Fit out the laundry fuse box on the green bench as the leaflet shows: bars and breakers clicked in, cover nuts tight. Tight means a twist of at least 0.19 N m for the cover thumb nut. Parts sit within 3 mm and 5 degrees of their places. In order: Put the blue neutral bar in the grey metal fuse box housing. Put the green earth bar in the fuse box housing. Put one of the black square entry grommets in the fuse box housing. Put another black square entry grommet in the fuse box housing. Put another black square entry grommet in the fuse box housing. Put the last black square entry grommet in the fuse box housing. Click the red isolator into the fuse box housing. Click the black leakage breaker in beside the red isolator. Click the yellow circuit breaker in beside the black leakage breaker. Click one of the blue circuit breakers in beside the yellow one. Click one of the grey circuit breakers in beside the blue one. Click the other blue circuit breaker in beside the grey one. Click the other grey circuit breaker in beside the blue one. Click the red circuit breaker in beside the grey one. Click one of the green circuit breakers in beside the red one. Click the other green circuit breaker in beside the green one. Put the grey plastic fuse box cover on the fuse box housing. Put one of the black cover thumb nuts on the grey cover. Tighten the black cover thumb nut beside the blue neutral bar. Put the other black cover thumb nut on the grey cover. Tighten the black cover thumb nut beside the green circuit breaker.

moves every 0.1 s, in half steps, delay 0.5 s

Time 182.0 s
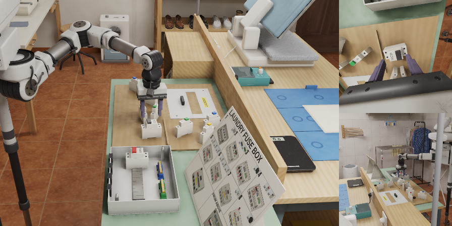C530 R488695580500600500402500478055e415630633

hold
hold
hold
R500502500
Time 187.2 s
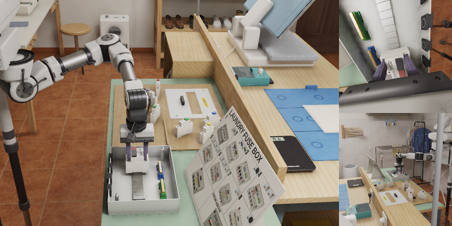C530 R479703522500600500401500490044e446632606

R500522500
R500530502
hold
R500528502
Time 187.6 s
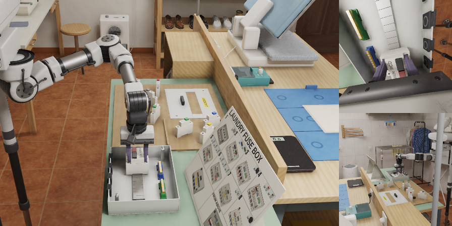C530 R479705522500600500401500490044e447633605

R500518502
R500508502
R500500502
R500492502
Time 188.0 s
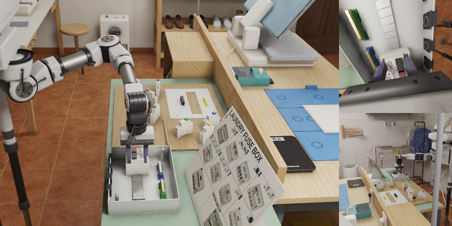C530 R479705522500600500401500490045e447634605

R500490502
hold
hold
R500492500500500500511
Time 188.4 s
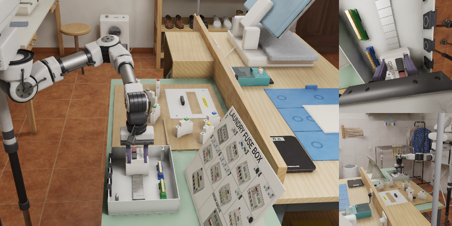C530 R479705522500600500401500490045e447633605

hold
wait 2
R498498502
hold
hold
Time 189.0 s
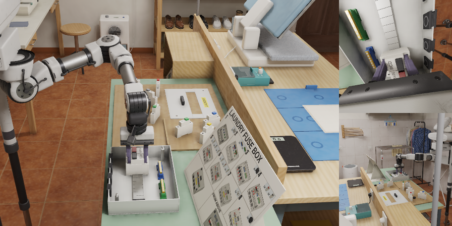C530 R479705522500600500401500490045e447633605

hold
R500484500
R502462500500496500500
R504428502500484500500
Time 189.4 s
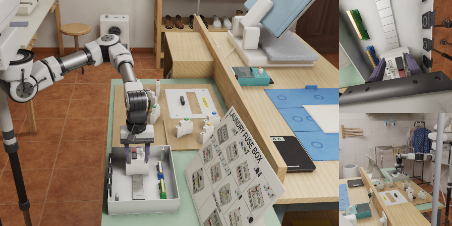C530 R479704522500600500401500490056e446633606

R505404506500470500500
R513410513500448500500
R524436522500428500500
R537468531500416500500
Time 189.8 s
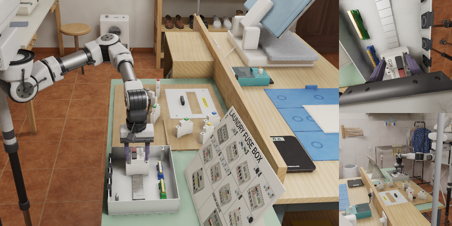C530 R479700522500600500401500489056e446631606

R546488538498414500500e497510510
R552500543498412500500e499522514
R557502547498412500500e497508508
R559500549500412500500e494492503
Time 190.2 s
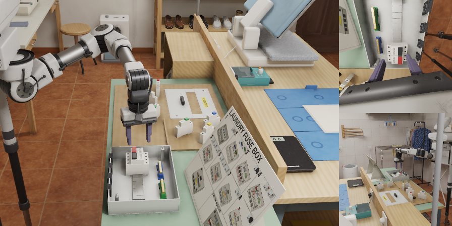C530 R482683525500600500411500455056e442621606

R559500549500412500500e496492500
R561500551500412500500
R561500551500414498500
R559498549500414498500
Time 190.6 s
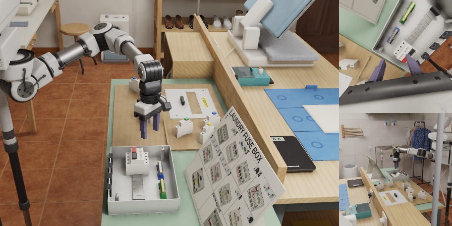C530 R492682533500600499455499411056e441622608

R557498549500412500500
R559500549500412500500
R561500549500412498500
R559498549500412498500
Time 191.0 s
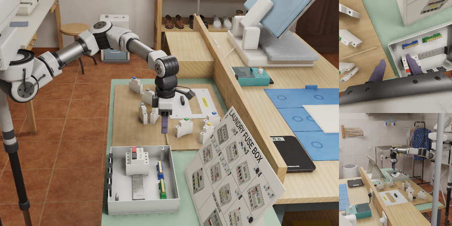C530 R505682544500600500517500401056e441620608

R559498551500414500500
R559500551500414500500
R559500549500412498500
R559500549500412498500
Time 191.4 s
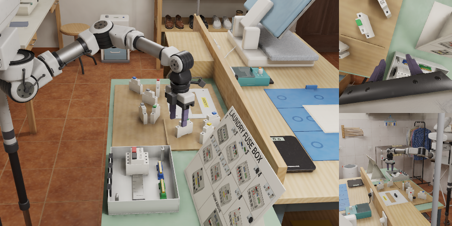C530 R517682554500600500572500431056e442619605

R557500547500412500500
R552500541500414500500
R546502536500414498500
R535510529500418498500
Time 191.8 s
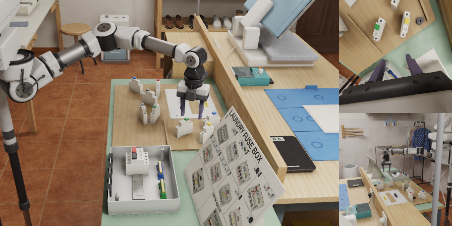C530 R529682565500600500599500487056e446620600

R524522522500428500500
R515542513500448500500
R509554505500470500500
R502540502500488498500
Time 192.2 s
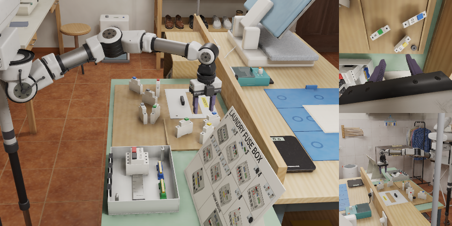C530 R540682574500600500587500549056e452624592

R500518500
hold
R500500500500500500500
hold
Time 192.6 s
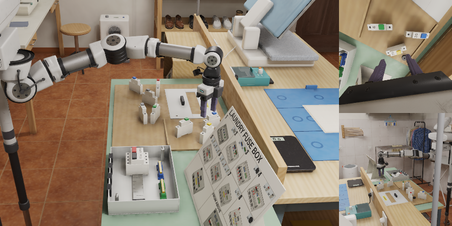C530 R544690577500600500562500579056e454629589

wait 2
R500516502
R498534504
R498548504
R498550500
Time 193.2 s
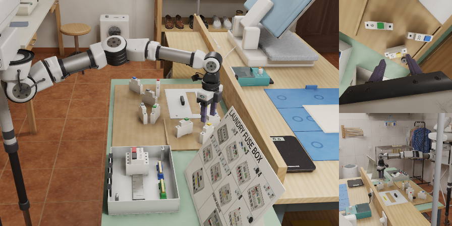C530 R544692577500600500561500580056e454629590

R500542498
R500528500
R500514500
R500506500
hold
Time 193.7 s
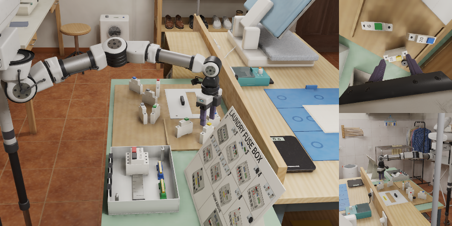C530 R543699577500600500561500580056e454633592

hold
hold
R500500500500500500460
R500500500500500500460
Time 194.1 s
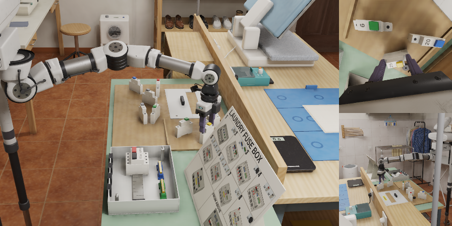C530 R543704577500600500561500580056e454635592

R500500500500500500460
R500500500500500500460
R500500500500500500490
R500500500500500500490
R500500500500500500490
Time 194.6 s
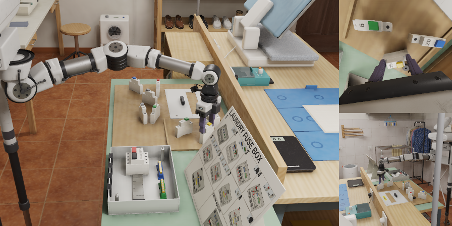C530 R543705577500600500561500580046e454635592

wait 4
R500486500
R500464500
R500430500
R498402498500502500500
R496390496500510500500
R493398495500522500500
R487432487500542500500
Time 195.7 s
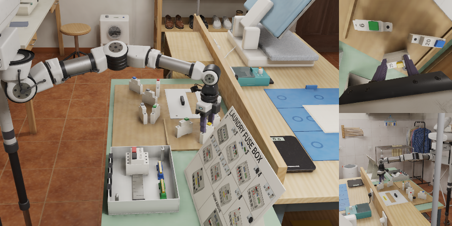C530 R543703577500600500561500580044e454633592

R480466480502562500500
R469490471502576502500
R460496462502582502500
R454500454500584500500
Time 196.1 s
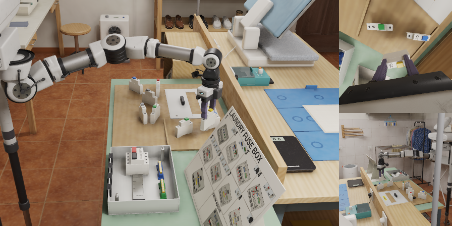C530 R543683577501600500564500576044e453624590

R449500448500584500500
R445500447500584502500
R445500445500584502500e487510529
R445500445500584500500e489520531
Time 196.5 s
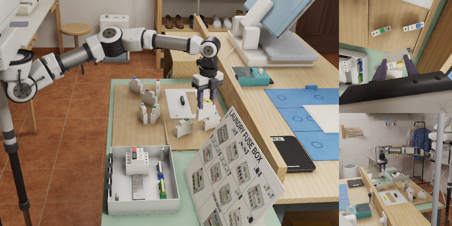C530 R538676572500600500592500540044e449620594

R445500447500584500500
R445500447500584502500
R445500445500584502500
R445502445500584502500
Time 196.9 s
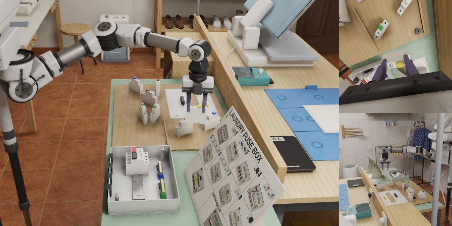C530 R527676561500600500598500479044e445618600

R445500445500584500500
R445500447500584500500
R445500447500584500500
R445500445502584502500
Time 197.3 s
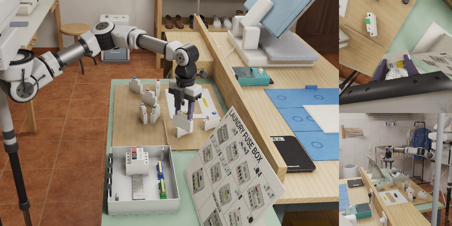C530 R516676550500600500568500427044e443620604

R445500445502584502500
R445500445500584500500
R445500447500584500500
R447500447500584502500
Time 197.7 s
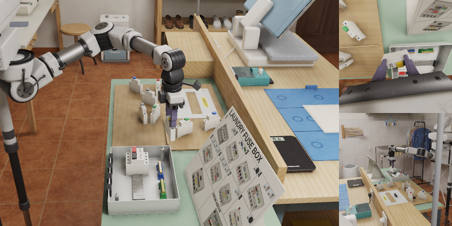C530 R504676539500600500513500401044e443621605

R449500448500582502500
R456502454500582500500e512504483
R463506465500582500500
R474526474500572500500
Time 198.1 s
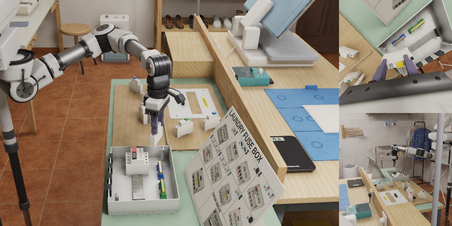C530 R493676527500600500454500411044e445623603

R482552482500560502500
R493578491500538500500
R498594496500518500500
R500586500
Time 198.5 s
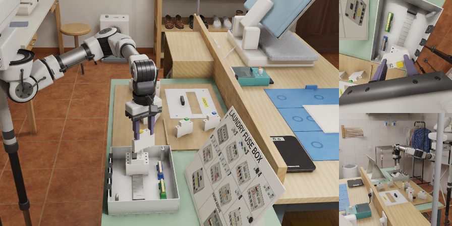C530 R483676517500600500412500453044e448625600

R500568500
R500538500
R498514500
R500500500
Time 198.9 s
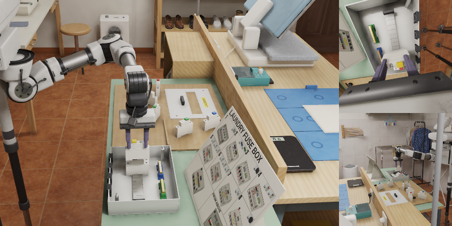C530 R479689514500600500401500489044e451633599

hold
hold
hold
hold
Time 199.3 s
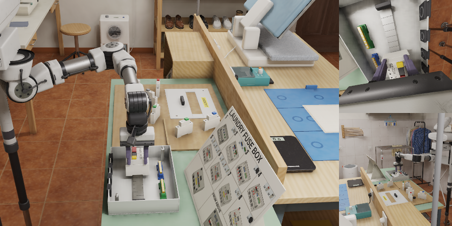C530 R479701514500600500401500490044e451638599

R500502504
R501506508
R501510508
R500510504
R500510502
R500512502
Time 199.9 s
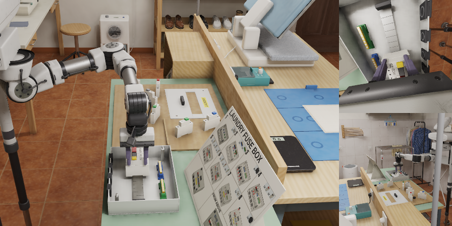C530 R479701514500600500401500489044e451638600

R500516502
R500518502
R500524502
R500530502
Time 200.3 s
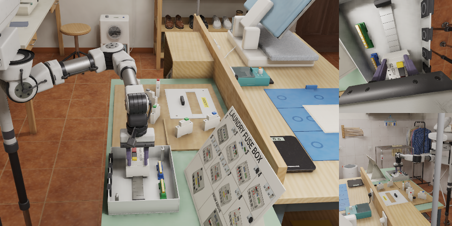C530 R479703515500600500401500490044e451639600

R500530502
R500528502
R500520502
R500510502
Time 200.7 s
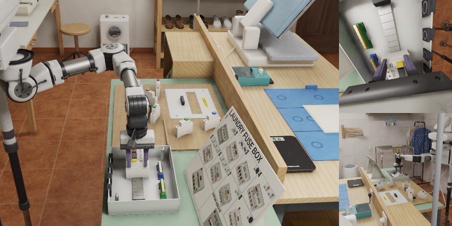C530 R479704515500600500401500490044e451639600

R500500502
R500492502
hold
hold
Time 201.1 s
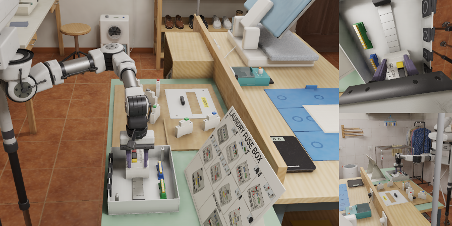C530 R479704515500600500401500490044e451640600

hold
R498492502500500500511
hold
hold
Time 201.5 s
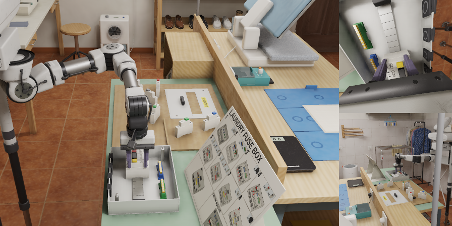C530 R479704515499600500401500490044e451639600

hold
hold
hold
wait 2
R500500500
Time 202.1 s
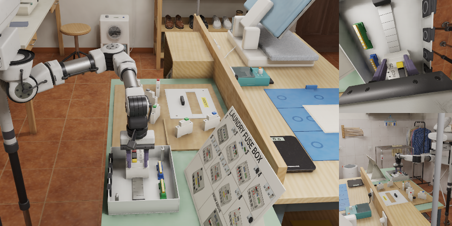C530 R479704515500600500401500490055e451639600

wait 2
R500482500
R500462502
R497438516
R493426537500500500503
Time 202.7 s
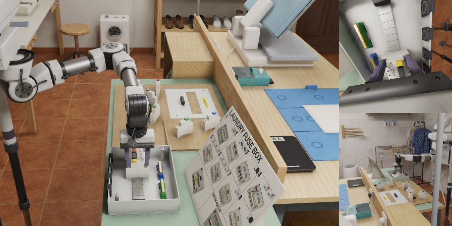C530 R479703515500600500401500490055e451639600

R485446574500502500500
R480476606500506500500
R476496631500508500500
R473500639500512500503e401522602
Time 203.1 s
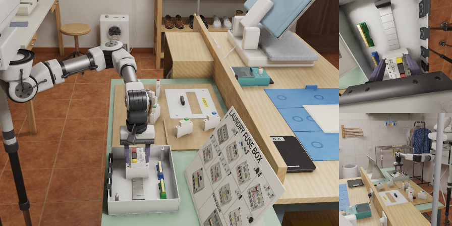C530 R479696516500600500401500490055e450635601

R473502643502514502500
R473500643502518502500
R473500643502522502500
R473500643502526500500
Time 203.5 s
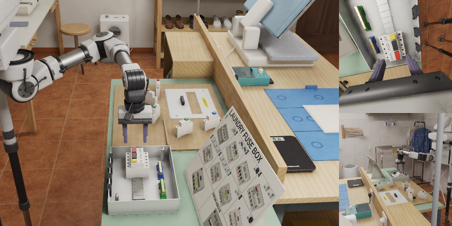C530 R476689536500600500400500493058e436632618

R473502643502528500500
R473502643502528502500
R473500643502528502500
R473500643502530502500
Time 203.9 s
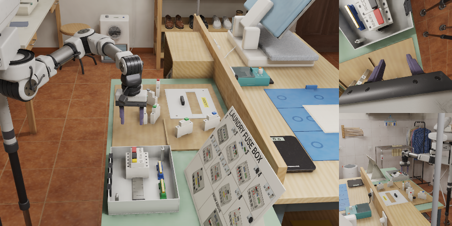C530 R470689566500600500400500506058e413637636

R475500645502530500500e409508510
R475500643500530500500e416486504
R473498643500530502500e432480498
R473498643502528502500e444492497
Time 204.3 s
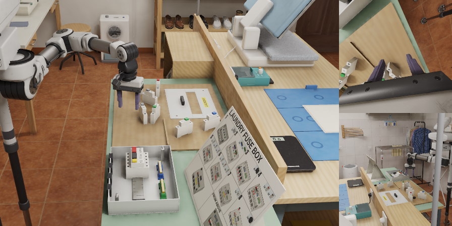C530 R464689595500600500403500526058e389642644

R475500643502524500500e456506498
R475498643502522500500e470506499
R473498643502520500500e484506499
R473500641502516500500
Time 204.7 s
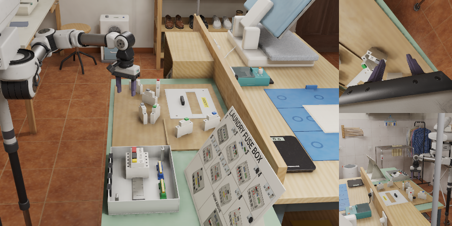C530 R459689626500600499411500546058e371641645

R475504639502510500500
R478508633502508500500
R484514606
R489518573
